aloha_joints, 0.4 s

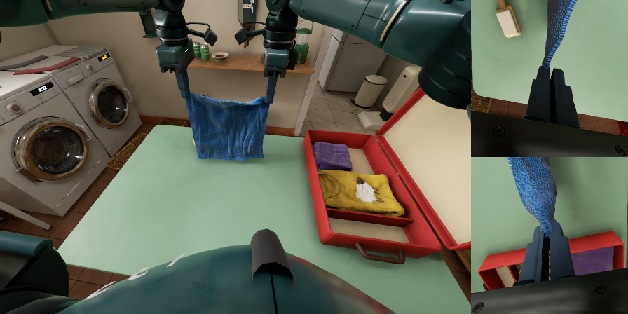R joints 109 2 -99 49 110 -95 -43, 563 -12 278, 0 1 -100, 100 0 0, 4. L joints 121 29 -122 69 120 -87 -59, 560 224 276, 1 1 -100, -100 1 -1, 2. Torso joints 378. Base. Head 9 46. Camera 109 12 507, 69 10 -72, 15 -99 0
[2.118, 0.502, -2.122, 1.200, 2.092, -1.520, -1.027, 0.02, 1.895, 0.028, -1.730, 0.852, 1.918, -1.666, -0.754, 0.04, 0.378, 0.000, 0.000, 0.000, 0.149, 0.800]

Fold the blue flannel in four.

[2.110, 0.540, -2.126, 1.289, 2.072, -1.483, -0.984, 0.00, 1.878, 0.077, -1.731, 0.976, 1.905, -1.625, -0.688, 0.03, 0.378, 0.000, 0.000, 0.000, 0.149, 0.800]
